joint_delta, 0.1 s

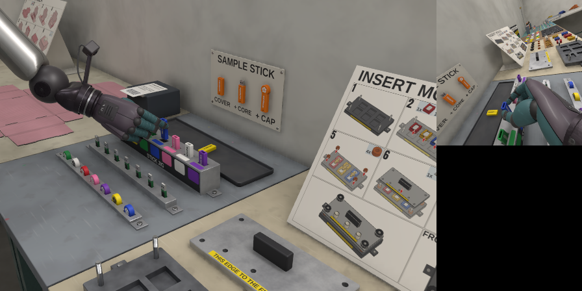R joints -56 71 -42 110 83 -26 71, 593 13 99, 86 0 -52, 0 -100 0, 5, tips 15 33 125, 16 62 126, 6 44 68, -10 41 60, -21 40 55. Torso joints 737. Base. Camera 145 -735 447, 58 70 -42, 78 -63 1

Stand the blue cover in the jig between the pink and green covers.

R503499502484571517416495t501505499i501494499m500500500r500500500l500500500 T499 B500500500
